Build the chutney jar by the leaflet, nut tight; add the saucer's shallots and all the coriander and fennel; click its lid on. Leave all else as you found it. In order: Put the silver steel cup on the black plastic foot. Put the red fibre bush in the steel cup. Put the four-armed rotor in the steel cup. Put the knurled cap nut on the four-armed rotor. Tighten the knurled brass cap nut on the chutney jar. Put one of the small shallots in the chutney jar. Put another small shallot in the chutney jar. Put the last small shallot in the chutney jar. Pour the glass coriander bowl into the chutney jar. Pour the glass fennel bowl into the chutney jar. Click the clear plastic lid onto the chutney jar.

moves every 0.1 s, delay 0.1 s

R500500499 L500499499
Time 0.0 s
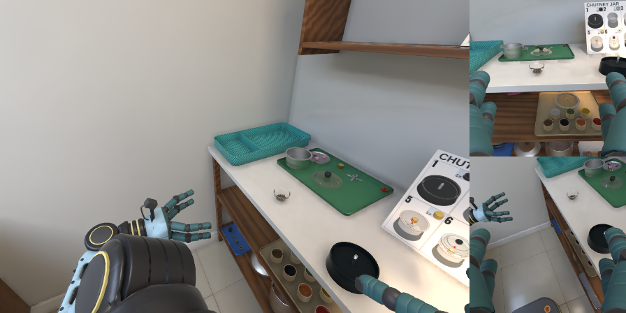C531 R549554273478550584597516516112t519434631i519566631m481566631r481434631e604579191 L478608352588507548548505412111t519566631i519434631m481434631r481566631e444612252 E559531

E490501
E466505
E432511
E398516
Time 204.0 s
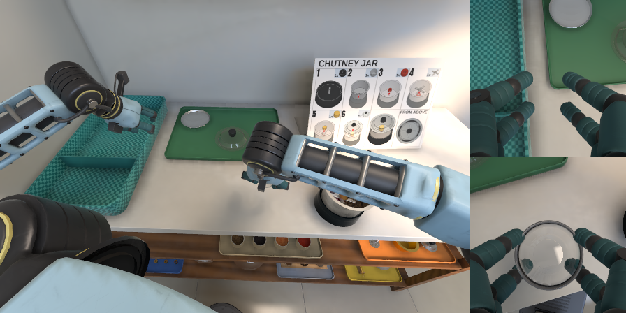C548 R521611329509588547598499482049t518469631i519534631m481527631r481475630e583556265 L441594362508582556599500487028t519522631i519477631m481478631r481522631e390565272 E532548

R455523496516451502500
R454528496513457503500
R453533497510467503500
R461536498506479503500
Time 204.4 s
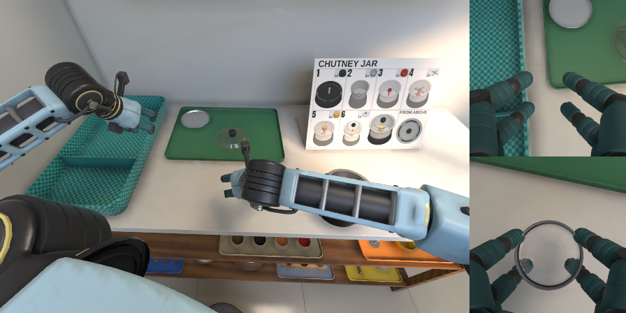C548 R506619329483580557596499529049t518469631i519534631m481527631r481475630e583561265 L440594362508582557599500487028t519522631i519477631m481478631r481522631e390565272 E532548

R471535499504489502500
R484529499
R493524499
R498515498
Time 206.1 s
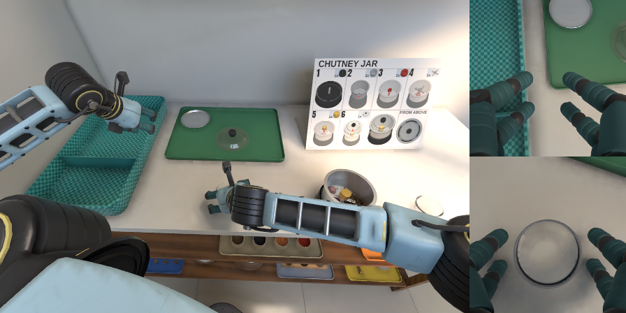C548 R499631329476578558593500538079t518453631i519548631m481549631r481449630e579568265 L441594362508582557599500487028t519522631i519477631m481478631r481522631e390565272 E532548

hold
R501483499r500502500 L512500505500501500500t500506500i500494500m500494500r500506500
R503466499r500502500 L526501512500502500500t500509500i500491500m500491500r500509500
R514447496501502500500 L544504521500504500500i500492500
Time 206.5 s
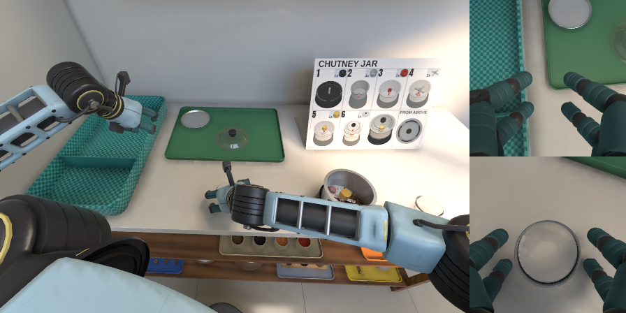C548 R499629329476578558593500538078t518453631i519547631m481548631r481452631e579568265 L442594363508582556599500486033t519525631i519475631m481475631r481525631e390565273 E532548

R528438494501503501500 L558508527501506500500
R547439489502506501500 L566513531501508500500
R562444485503507501500 L570516532501509500500
R573453482504508501500 L571518533501509500500
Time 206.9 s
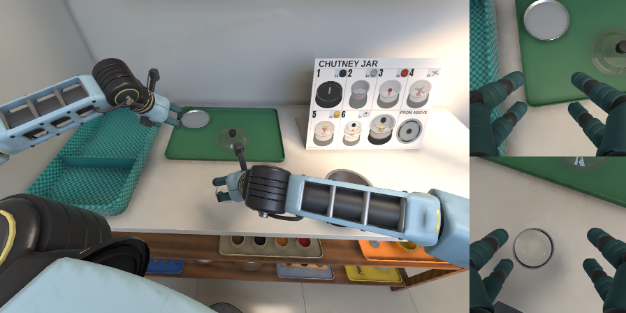C548 R508612327478577560594500535078t518453631i519547631m481547631r481453631e587559263 L458597372511582556598500480045t519531631i519469631m481469631r481531631e394560289 E532548

R579460480504508501500 L571520532501509499500
R583467478504509501500 L571522533501509499500
R585471476503509501500 L570524532501509499500e551486554
R586475475503509501500 L568526532501509499500e555488550
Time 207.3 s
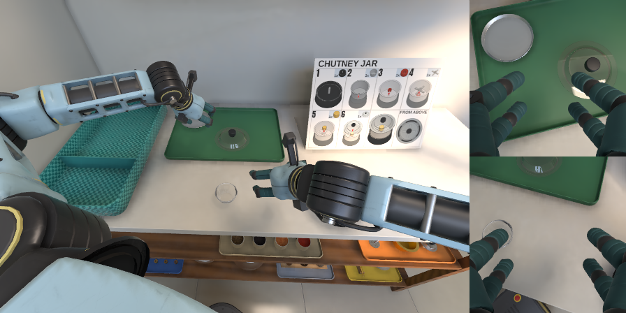C548 R534598321482573566597500525078t518453631i519547631m481547631r481453631e610552246 L482604384517582554596500470046t519531631i519469631m481469631r481531631e408553313 E532548

R587478473503509500500 L565525530502509499500
R587481472503509500500e537492420 L554521525
R586483470504509500500e529494416 L541515518
R586485468504509500500 L525509510501502500500
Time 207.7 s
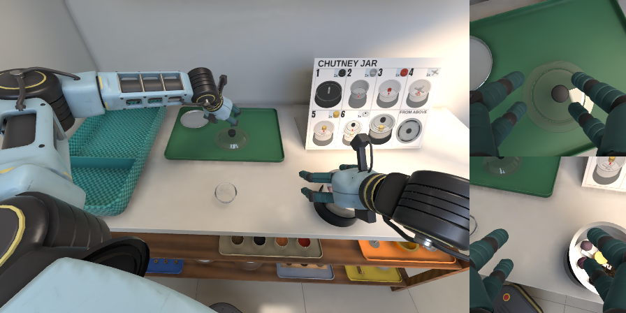C548 R557593314487571569598500518078t518453631i519547631m481547631r481453631e620550228 L498611392521582553593500464046t519531631i519469631m481469631r481531631e420551323 E532548

R585486466504509500500
R585489463503510500500
R584491461503510500500 L501500500
R582495457504510500500
